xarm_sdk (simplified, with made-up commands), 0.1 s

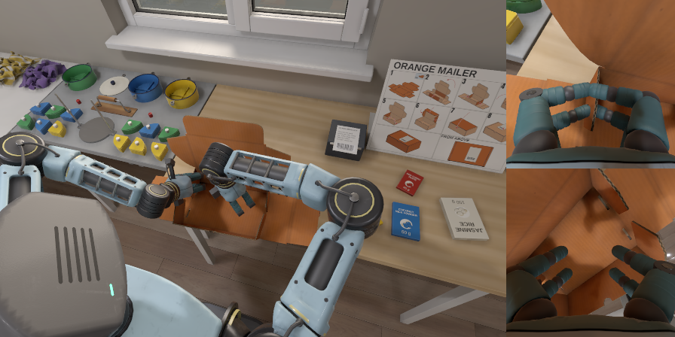R 426 -31 92, 14 -4 -99, -61 -79 -6, 55, tips 19 -37 121, 19 35 121, -19 35 122, -19 -35 121. L 477 143 55, 75 1 -66, 19 -96 21, 0, tips 19 4 103, 19 -5 105, -19 -6 109, -19 7 111. Base. Camera 59 -249 821, 54 23 -81, 30 -95 -7
right.set_servo_cartesian([425.8, -30.7, 91.9, -176.8, -7.5, -37.8])
right.set_gripper_position(421)
right.move_thumb(18.5, -36.6, 120.5)
right.move_index(18.6, 34.9, 120.9)
right.move_middle(-18.6, 35.1, 121.5)
right.move_ring(-18.6, -35.0, 121.5)
left.set_servo_cartesian([476.8, 142.9, 55.3, 162.6, -46.5, 24.1])
left.set_gripper_position(0)
left.move_thumb(18.8, 4.1, 103.2)
left.move_index(18.6, -5.0, 105.1)
left.move_middle(-18.6, -6.0, 109.2)
left.move_ring(-18.6, 7.1, 110.7)
base.move(0.0, 0.0, 0.0)

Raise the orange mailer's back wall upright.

right.set_servo_cartesian([428.1, -45.8, 96.5, -177.9, -10.8, -17.6])
right.set_gripper_position(451)
right.move_thumb(18.5, -38.3, 120.1)
right.move_index(18.6, 37.6, 120.5)
right.move_middle(-18.6, 37.9, 120.4)
right.move_ring(-18.6, -37.7, 120.3)
left.set_servo_cartesian([475.8, 143.2, 48.2, 163.8, -45.5, 23.2])
left.move_thumb(18.6, -3.8, 99.3)
left.move_index(18.6, 9.0, 94.1)
left.move_middle(-18.6, 8.9, 92.7)
left.move_ring(-18.6, -9.5, 92.2)
base.move(0.2, 0.0, 0.0)
